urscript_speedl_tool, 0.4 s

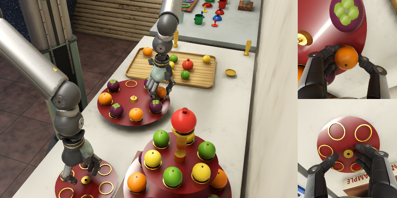R -215 739 529, 0 100 0, 67 0 75, 43, tips 0 -32 145, 23 29 146, 0 29 146, -23 29 146. L 50 718 919, 0 100 -1, 90 1 44, 45, tips 0 31 145, 23 -26 147, 0 -32 147, -23 -24 146. Base. Camera 1585, 0 63 78, 100 0 0

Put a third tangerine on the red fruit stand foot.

speedl(in_tool([0.000, 0.000, 0.000, 0.00, 0.00, 0.00]), a=5) # right
rq_move(168) # right
set_thumb([0.000, 0.000, 0.000]) # right
set_index([0.000, 0.000, 0.000]) # right
set_middle([0.000, 0.000, 0.000]) # right
set_ring([0.000, 0.000, 0.000]) # right
speedl(in_tool([0.000, 0.000, 0.000, 0.00, 0.00, 0.00]), a=5) # left
rq_move(116) # left
set_thumb([0.000, 0.033, 0.000]) # left
set_index([0.000, -0.031, 0.000]) # left
set_middle([0.000, -0.029, -0.002]) # left
set_ring([0.000, -0.037, 0.001]) # left
set_base([0.000, 0.000, 0.000])
